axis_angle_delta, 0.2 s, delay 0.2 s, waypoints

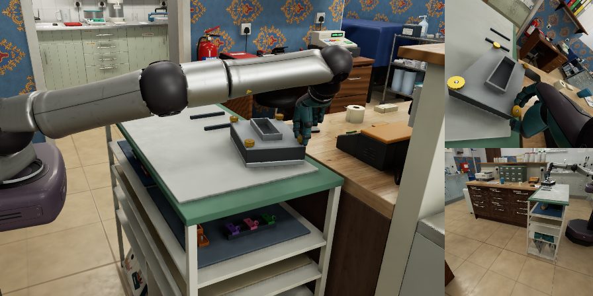R 731 -62 943, 0 1 -100, 31 95 1, 31, tips 15 24 124, 23 70 125, 6 70 125, -10 40 66, -21 39 59. Base. Camera 218 -825 1294, 33 86 -40, 93 -35 2

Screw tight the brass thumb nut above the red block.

position: 0.0 0.0 -0.1; rotation: 0.24 0.60 -0.76 0.3; gripper: 2.3; thumb: 0.0 0.4 0.0; index: 0.0 -0.4 0.0; middle: 0.0 -0.5 0.0; little: 0.0 0.0 0.0
base: 0.0 0.0 0.0
